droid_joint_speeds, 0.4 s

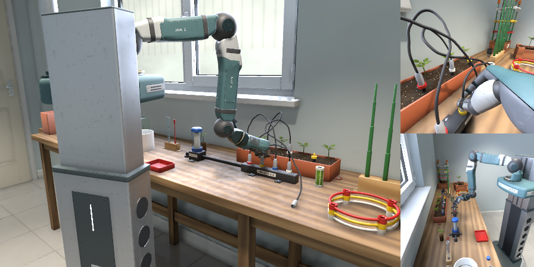R joints 50 76 110 -61 52, 424 -379 85, 65 -3 -76, 1 -100 5, 0, tips 17 35 124, 16 55 125, 6 44 66. Torso joints 792. Base. Camera -791 -603 459, 90 37 -22, 37 -93 -2

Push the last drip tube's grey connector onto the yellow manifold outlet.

[0.00, 0.00, 0.00, 0.00, 0.00, 0.85, -0.002, -0.016, 0.002, -0.002, 0.021, 0.001, 0.000, 0.002, 0.011, 0.001, 0.000, 0.000, 0.000]
